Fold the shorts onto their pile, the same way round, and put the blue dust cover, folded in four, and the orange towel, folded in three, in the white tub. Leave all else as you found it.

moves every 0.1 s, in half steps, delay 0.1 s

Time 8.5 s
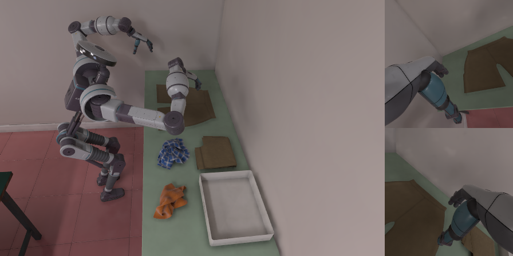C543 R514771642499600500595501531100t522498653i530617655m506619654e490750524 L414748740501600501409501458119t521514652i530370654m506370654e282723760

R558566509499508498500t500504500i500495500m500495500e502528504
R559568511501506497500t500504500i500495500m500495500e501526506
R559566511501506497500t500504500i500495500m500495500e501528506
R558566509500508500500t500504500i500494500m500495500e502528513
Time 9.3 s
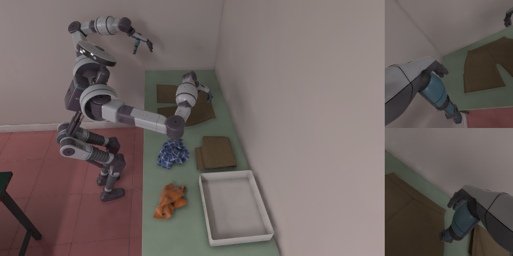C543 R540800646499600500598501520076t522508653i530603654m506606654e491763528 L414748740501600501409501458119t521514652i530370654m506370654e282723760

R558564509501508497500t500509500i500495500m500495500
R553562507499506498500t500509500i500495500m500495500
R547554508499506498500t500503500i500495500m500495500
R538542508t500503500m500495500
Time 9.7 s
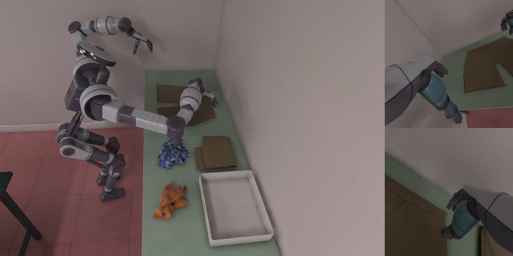C543 R552814648499600499599501515059t522518653i530597654m506600654e491769533 L414748740501600501409501458119t521514652i530370654m506370654e282723760

R527530504502504499500t500499500i501500500m500499500
R514514502t500506500i500496500m500498500e501498502
Rt500501500i500499500e501494497
Rt500501500i500499500m500499500
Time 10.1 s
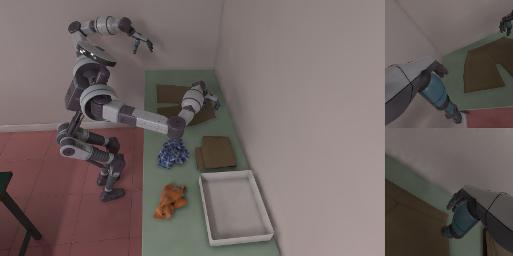C543 R557819648499600500599501512053t522521653i530593655m506596654e491771536 L414748740501600501409501458119t521514652i530370654m506370654e282723760

Rt499500500i500502500m500498500
Ri500501500
Rt500501500
L501504502
L500508504498498501500
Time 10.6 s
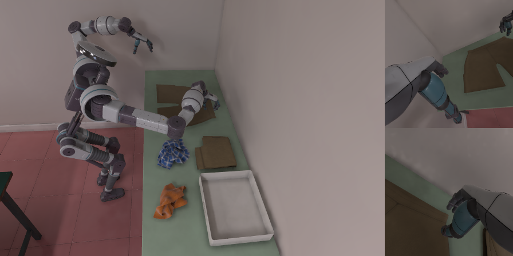C543 R557819648500600500599500512052t521521653i530594655m506594654e491771536 L414748740501600501409501458119t521514652i530370654m506370654e282723760

L500512504497498499500
L501516506496498500500
L502520508496496500500
L504522509496496500500
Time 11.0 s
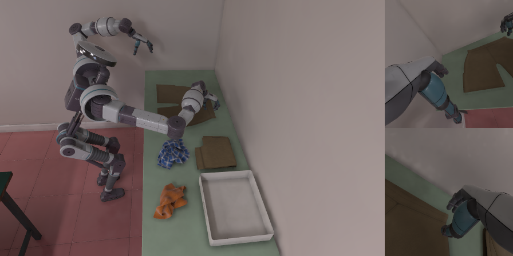C543 R557819648500600500599500512052t521521653i530594655m506594654e491771536 L414751741501600498410500457119t521514652i530370654m506370654e282727761

L505526506494496501500
L505532506493496499500
L508536507493496499500
L510540506491496500500e518552513
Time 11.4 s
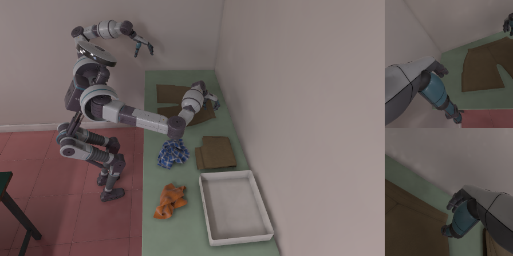C543 R557819648500600500599500512052t521521653i530594655m506594654e491771536 L415757742502600493411498454119t521514652i530370654m506370654e284735763

L513544503492496502500e521554514
L515548499492496502500e522560513
Re501502502 L519552497492496502500e526560512
L521552494491496500500e530566510
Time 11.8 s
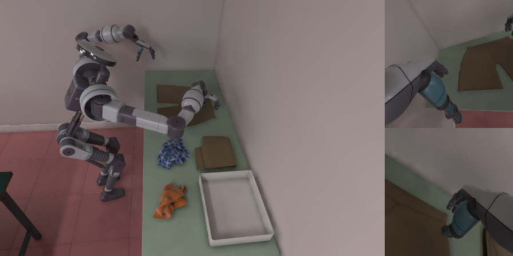C543 R557819648500600500599500512052t521521653i530594655m506594654e491771536 L418767743501599486413494452119t521514652i530370654m506370654e288747767

L527552487489498501500e539566512
L529558481488498504500
L533554477492498502500
L538558468492500502500e555572506
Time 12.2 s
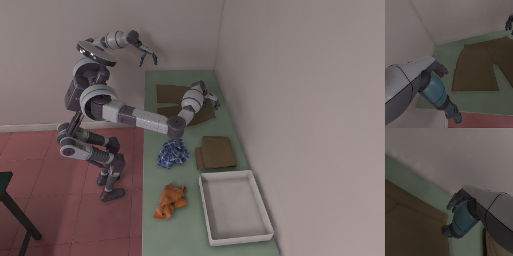C543 R557819648500600500599500512052t521521653i530594655m506594654e491771536 L424779739500598478414489451119t521514652i530370654m506370654e296761769

L541556461490502503500e558568504
L546554457490502503500e568566502
L546554450493502504500e572566500
L549552442495502503500e576566495
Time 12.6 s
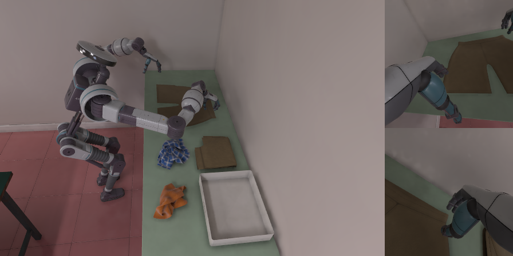C543 R557819648500600500599500512052t521521653i530594655m506594654e491771536 L433791731497596472414484452119t521514652i530370654m506370654e309776770

L550548435495504503500e579562492
L551544427495506503500e584556489
L551540423497506504500e589552486
L551536419499506503500e592548483
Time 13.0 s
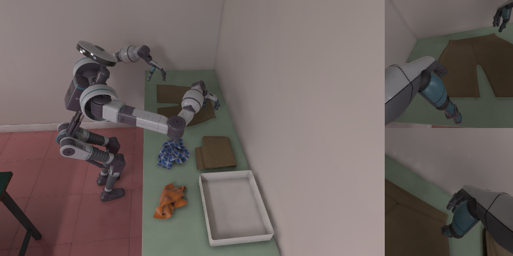C543 R557819648500600500599500512052t521521653i530594655m506594654e491771536 L444801716494595468413479456119t521514652i530370654m506370654e326790768

L550532412499508503500e595542479
L547528407501510502500e596536477
L546524405502510499500e595534470
L543520402502510499500e596528468
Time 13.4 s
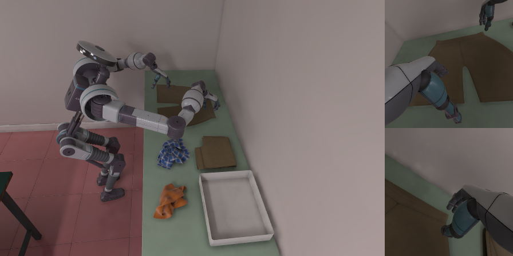C543 R557819648500600500599500512052t521521653i530594655m506594654e491771536 L455808697490594469410478461119t521514652i530370654m506370654e347799764

L537516401504508500500e597522465
L535512400506510499500e596514463
L532510399505510497500e592510460
L527506402505510497500e588506458
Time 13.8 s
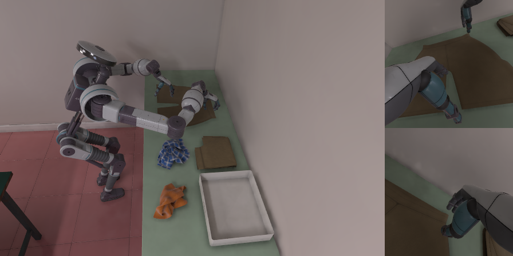C543 R557819648500600500599500512052t521521653i530594655m506594654e491771536 L463811675488596473408479467119t521514652i530370654m506370654e368804756

L523504403507510496500e588502456
L520502405507510496500e584498453
L515502410509510496500e580496453
L512500413509510496500e575492453
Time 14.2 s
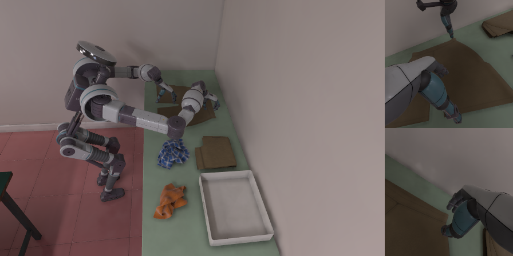C543 R557819648500600500599500512052t521521653i530594655m506594654e491771536 L468812654488597479405483473119t521514652i530370654m506370654e388805747

L507500416509510496500e571490453
L505498421508508494500e564486454
L502498428508508494500e559486457
L500498433508508494500e554484457
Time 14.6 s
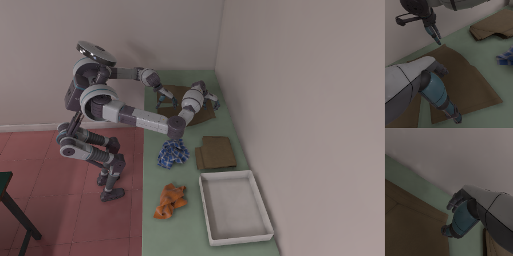C543 R557819648500600500599500512052t521521653i530594655m506594654e491771536 L470812637491599487403489478119t521514652i530370654m506370654e403802736

L500498437508508494500e549484460
L498498443508506494500e545484460
L496498448506506495500e540486464
L495498453506506495500e535486467
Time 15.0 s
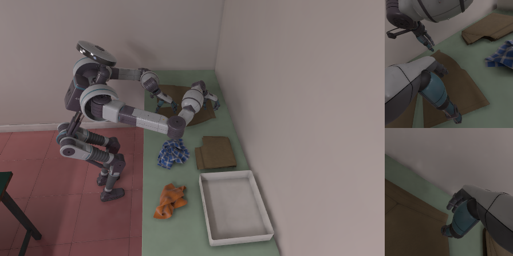C543 R557819648500600500599500512052t521521653i530594655m506594654e491771536 L469812624495600494402494483119t521514652i530370654m506370654e414799727

L495498460504506496500e529488470
L496498466504504496500e525488474
L495500471505504497500e522490478
L497498477e518490482
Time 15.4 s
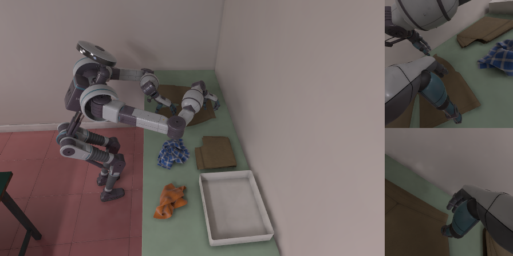C543 R557819648500600500599500512052t521521653i530594655m506594654e491771536 L468812616498600498401498486119t521514652i530370654m506370654e421796721

L497500481501502497500
L499500489501502497500
L499500494
hold
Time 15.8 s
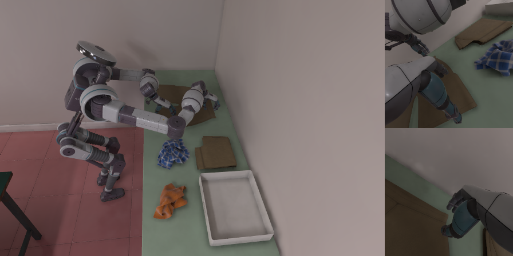C543 R557819648500600500599500512052t521521653i530594655m506594654e491771536 L468811612500600500401500488119t521514652i530370654m506370654e424795717

hold
hold
R500502500 L500502500t500498501i500502501m500501500e503488505
R500504500 L500506500t500493502i500504501m500502500e504478507
R500506500 L499510498t500498501i500502501m500503500e503478510
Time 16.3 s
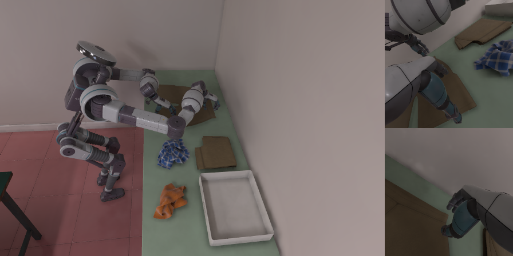C543 R557819648500600500599500512052t521521653i530594655m506594654e491771536 L468812612500600500401500488119t521513652i530371654m506370654e424794718

R502508499 L499514498t500494502i500503501m500502500e502480508
R502512499 L499518498t500489503i500506502m500503501e502482508
R503512501 L499520498t500498500i500503500m500503500e501484506
R501512502 L502518499t500500499i500501499m500505500e499494503
